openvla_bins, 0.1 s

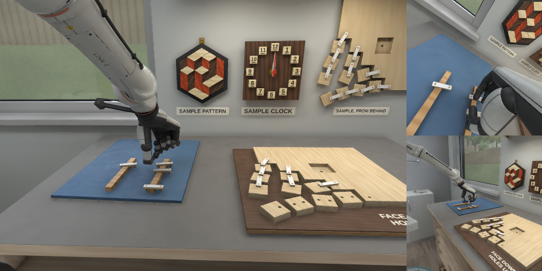R -156 82 805, -1 95 31, 22 -30 93, 6, tips 24 47 155, 25 87 157, 9 62 105, -14 57 93, -30 56 85. Base. Camera 389, -1 -95 -32

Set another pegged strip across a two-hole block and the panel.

114 127 132 129 114 123 11 128 128 128 128 128 128 128 128 128 128 128 128 128 128 128 128 128 128
